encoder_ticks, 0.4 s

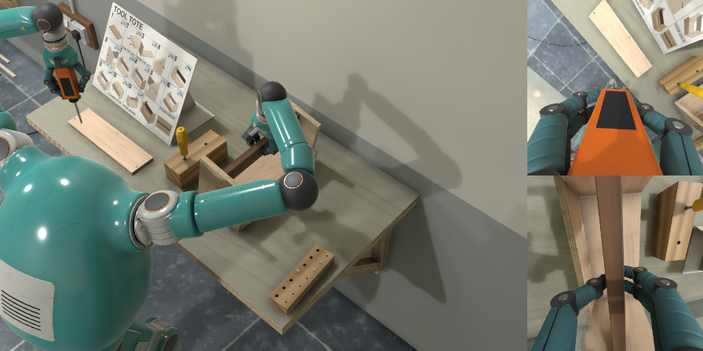R joints 109 91 -74 109 -68 82 149, 475 -275 180, 6 20 -98, 26 94 21, 11, tips 0 -14 145, 12 14 147, -12 15 147. L joints 148 89 -80 122 -45 104 11, 316 220 336, -1 -1 -100, 50 -87 0, 35, tips 0 26 144, 12 -26 146, -12 -26 146. Torso joints 418. Base. Camera -686 -941 1605, 57 32 -76, 46 -88 -3
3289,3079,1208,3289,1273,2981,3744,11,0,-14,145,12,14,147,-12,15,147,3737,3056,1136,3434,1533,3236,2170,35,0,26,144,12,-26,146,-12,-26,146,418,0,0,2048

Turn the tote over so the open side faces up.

3124,3309,1192,3219,1612,2813,3309,0,0,19,124,12,-14,131,-12,-14,131,3738,3056,1137,3433,1534,3238,2171,20,0,-10,127,12,3,136,-12,4,134,418,0,0,2048
